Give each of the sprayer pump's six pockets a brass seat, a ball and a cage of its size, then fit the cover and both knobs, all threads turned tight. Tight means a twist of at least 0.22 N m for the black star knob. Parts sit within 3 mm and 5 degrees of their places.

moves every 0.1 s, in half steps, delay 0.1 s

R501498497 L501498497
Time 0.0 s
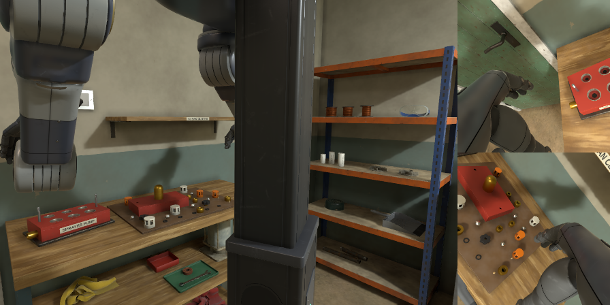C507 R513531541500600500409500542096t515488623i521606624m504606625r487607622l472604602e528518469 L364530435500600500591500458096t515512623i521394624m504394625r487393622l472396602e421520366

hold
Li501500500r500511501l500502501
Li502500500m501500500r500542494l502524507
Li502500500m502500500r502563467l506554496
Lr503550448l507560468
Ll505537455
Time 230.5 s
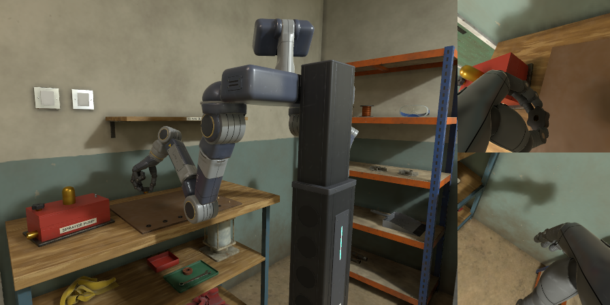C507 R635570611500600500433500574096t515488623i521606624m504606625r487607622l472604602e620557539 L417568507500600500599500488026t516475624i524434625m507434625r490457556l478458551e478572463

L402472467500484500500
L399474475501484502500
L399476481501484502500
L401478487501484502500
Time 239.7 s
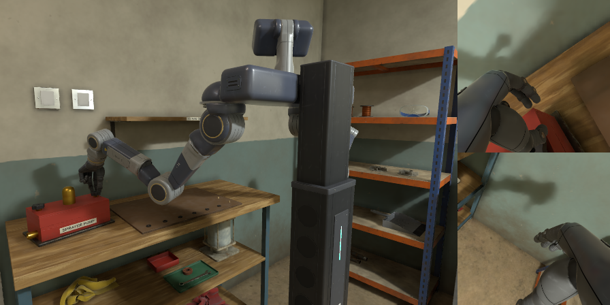C507 R635570611500600500433500574096t515488623i521606624m504606625r487607622l472604602e620557539 L372570507499600500572500430035t518473623i524424625m506423625r490460566l479461560e451557464

L497502447499496498500t499511501
L486502452500484500500t496509501
L486502460500470500500t492506500
L504496483500464500500t492502500
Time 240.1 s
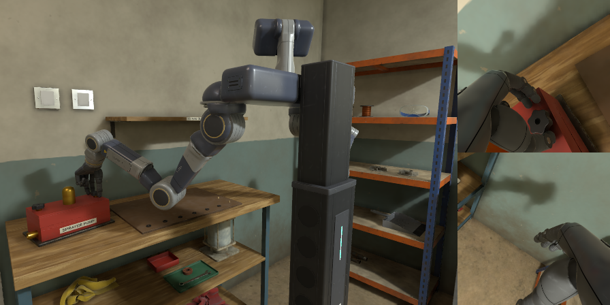C507 R635570611500600500433500574096t515488623i521606624m504606625r487607622l472604602e621557539 L372571497500600500577500437047t520486625i524424625m506423625r490460566l479461560e453560461

L522492506500460500500t496499500
L520494511500446500500t499497500
L508498503500430500500
L502500499500424500500
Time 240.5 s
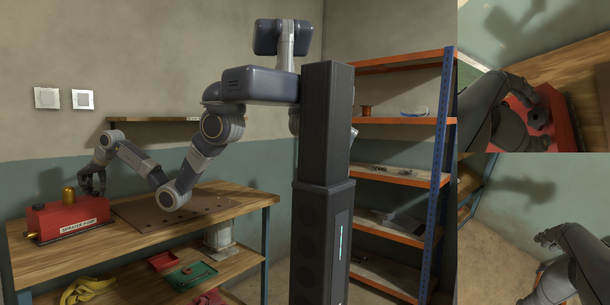C507 R635570611500600500433500574096t515488623i521606624m504606625r487607622l472604602e620557539 L375570498500600500595500469046t515484625i524424625m506423625r490460566l479461560e457562463

L501500497500428500500
L499498498500454500500t500499500
L499498498500482500500
hold
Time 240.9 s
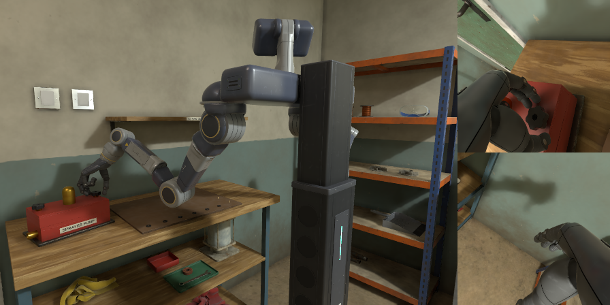C507 R635570611500600500433500574096t515488623i521606624m504606625r487607622l472604602e620557539 L375570498500600500599500511045t515483625i524424625m506423625r490460566l479461560e459561468

hold
hold
hold
L499500498500518500500t500495500i500505500m500505500
L500500496500534500500
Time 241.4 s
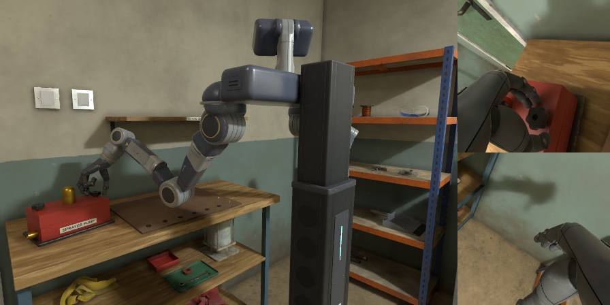C507 R635570611500600500433500574096t515488623i521606624m504606625r487607622l472604602e620557539 L375570498500600500600500509044t515483625i524424625m506424625r490460566l479461560e459561468

L500500494500540500500t500495500i500505500m500505500
L501500497500538500500t500496500i500505500m500505500
L499498498502524499500t500496500i500505500m500505500
Lt500495500i500505500m500505500
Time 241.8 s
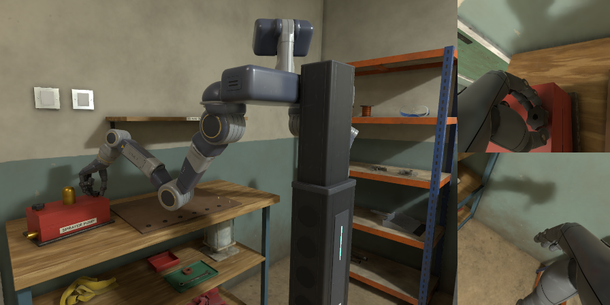C507 R635570611500600500433500574096t515488623i521606624m504606625r487607622l472604602e620557539 L375570498500600499598500482031t515477625i524431626m506430625r490460566l479461560e459562465

L501500497500500500500t500495500i500500499m500499500
Lt500492498i499504499m500503499
Lt502477493i498512497m499511496r500500498l500499498
L499500498500502500500t504464485i498521494m499519492r500500497l501500497
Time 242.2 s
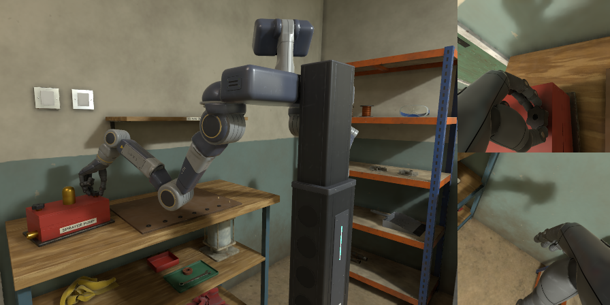C507 R635570611500600500433500574096t515488623i521606624m504606625r487607622l472604602e620557539 L375570498500600500598500481028t515474624i524431625m506431625r490460566l479461560e458562465

L499500498500518500500t505462482i498522492m499521491r500500497l501499497
L501500497500534500500t505460482i497523492m499521491r500500497l501499497
L500500496502542499500r500500497
L498500496502544499500t503465484i496519493m501519492r500500497l500500498
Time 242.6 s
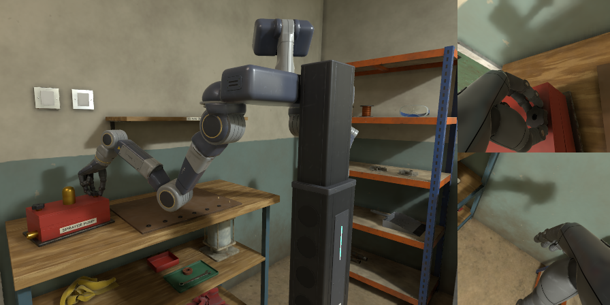C507 R635570611500600500433500574096t515488623i521606624m504606625r487607622l472604602e620557539 L375570498500600499593500464023t517472624i524434625m504433625r490460562l479460556e458562464

L498500496500544500500t500472489i497516495m502514494r500500497l500500498
L499500498500542500500t498472489l500500498
L499500498500542500500i498516495m500513495r500499497l500499498
L501500497500544500500l500499498
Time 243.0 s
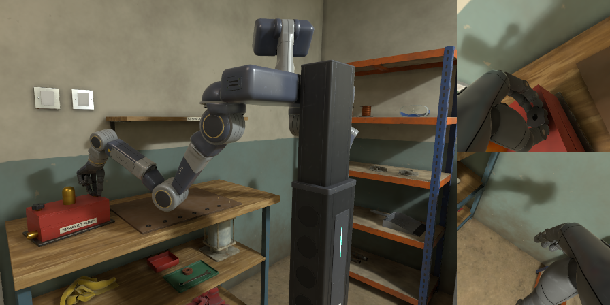C507 R635570611500600500433500574096t515488623i521606624m504606625r487607622l472604602e620557539 L375570498500600500577500436024t518473624i524434625m506434625r490460559l479460553e455561461

L499500498502544499500t498469488m500514494
L499500498502544499500t498471489m500514494r499499499l500499499
L499498498500542500500t499469488
L499500498500542500500t499466486i497518494m500516493r500499499
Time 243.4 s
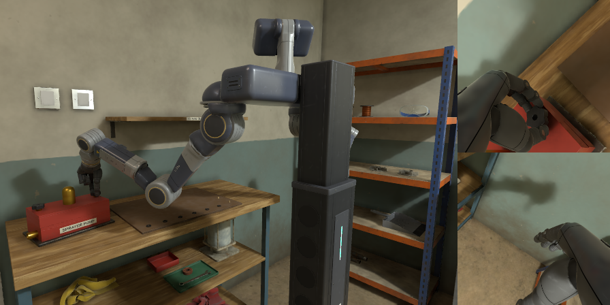C507 R635570611500600500433500574096t515488623i521606624m504606625r487607622l472604602e620557539 L375570498500600500552500415024t517473624i525434625m505434625r490459557l478458551e450558459

L499500498500544500500t498470488i497516495m500514494r500498499
L499498498500544500500t499466486i496517494m500516493
L499498498500542500500t500462483i496519493m500518492
L499500498502542499500t501461481i496520492m500519491
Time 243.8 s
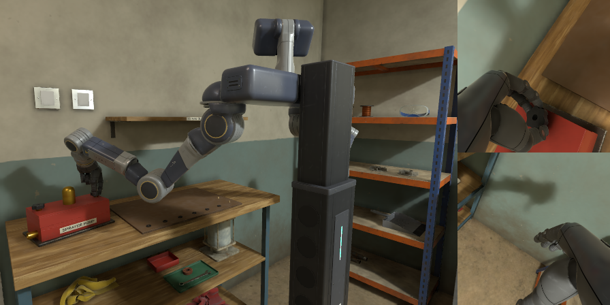C507 R635570611500600500433500574096t515488623i521606624m504606625r487607622l472604602e620557539 L375570498500600499522499402024t517473624i524434625m505434625r490457556l478458551e444553457

L499498498502544499500
L499498498501544502500t500461482
L497498499501542502500
L497498499500542500500
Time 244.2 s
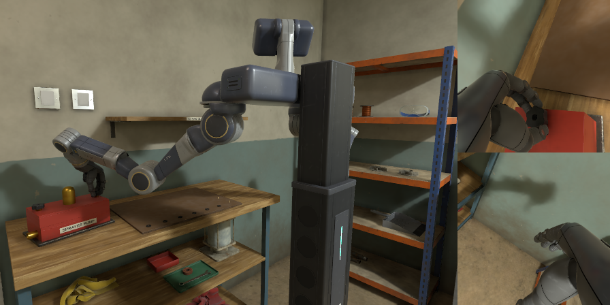C507 R635570611500600500433500574096t515488623i521606624m504606625r487607622l472604602e620557539 L375570497500600500490500401023t517472624i524434625m504434625r490457556l478458551e438546456

L497498499500542500500
L497498499500540500500
L500498500501526502500
hold
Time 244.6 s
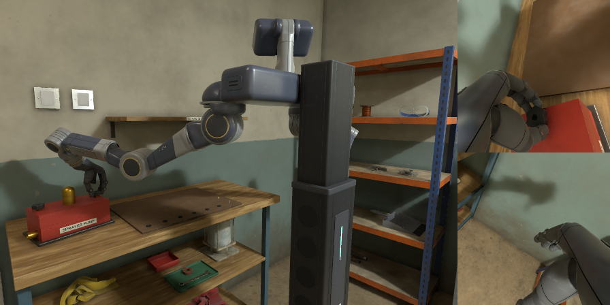C507 R635570611500600500433500574096t515488623i521606624m504606625r487607622l472604602e620557539 L375570497501600500461500408023t517472624i524434625m504434625r490457556l478458551e432535456

hold
L501498497500500500500t499461482m501519491
hold
hold
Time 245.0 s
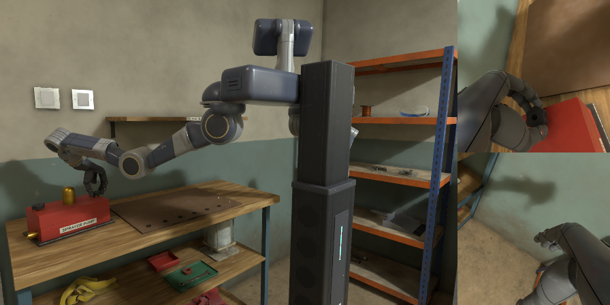C507 R635570611500600500433500574096t515488623i521606624m504606625r487607622l472604602e620557539 L375570497500600500459500409023t516472624i524434625m505434625r490457556l478458551e432535456

hold
L501498497
hold
hold
hold
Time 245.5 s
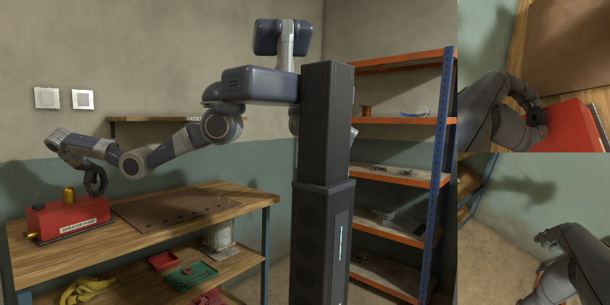C507 R635570611500600500433500574096t515488623i521606624m504606625r487607622l472604602e620557539 L375570497500600500459500409023t515472624i524434625m505434625r490457556l478458551e432535456

Lt500463484i497520493
L499498498500498500500t499481494i499510497m501510496
L498498501500494500500t500501500i500499500m500501500
L498498501500490500500t500501500i499498500m500499500
L497500499500490500500t500502500i499497500m499497500
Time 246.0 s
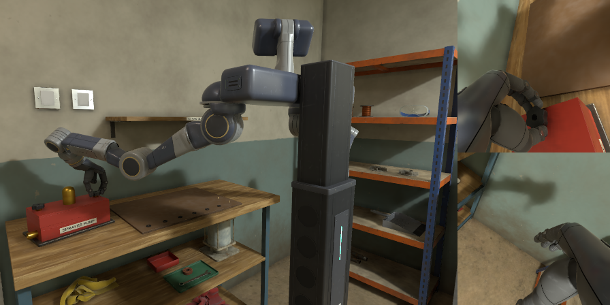C507 R635570611500600500433500574096t515488623i521606624m504606625r487607622l472604602e620557539 L375570497500600500461500408026t515474624i525434625m506433625r490457556l478458551e432535456

L499500498500490500500t500502500i499497500m500496500
L499500498500484500500t500509500i500492500m500491500r500502502l500501502
L501500497500456500500i500491500m501493500r500501504
L501500497500424500500t500505500i500495500m501496500r500503505l501502505
